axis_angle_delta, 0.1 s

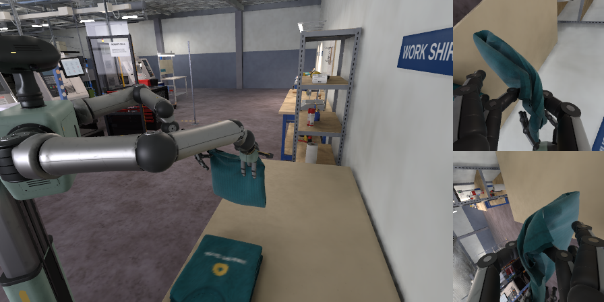R 805 -94 407, 49 61 -62, -48 -41 -78, 3, tips 0 -13 143, 23 78 145, 0 8 144, -23 78 145. L 669 60 404, 78 0 -62, 62 13 77, 3, tips 0 14 143, 23 -78 145, 0 -6 143, -23 -77 145. Base. Camera 356 -951 822, 33 87 -36, 93 -37 -3

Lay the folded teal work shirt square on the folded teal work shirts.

right position: 0.0 0.0 0.0; rotation: -0.89 -0.16 0.43 0.1; gripper: 0.0; thumb: 0.0 2.6 -1.5; index: 0.0 0.0 0.0; middle: 0.0 -3.7 -2.7; ring: 0.0 0.0 0.0
left position: 0.0 0.0 0.0; rotation: -0.94 -0.14 0.30 0.1; gripper: 0.0; thumb: 0.0 -2.5 -1.4; index: 0.0 0.0 0.0; middle: 0.0 3.4 -2.3; ring: 0.0 -0.1 0.0
base: -2.4 -5.5 2.8
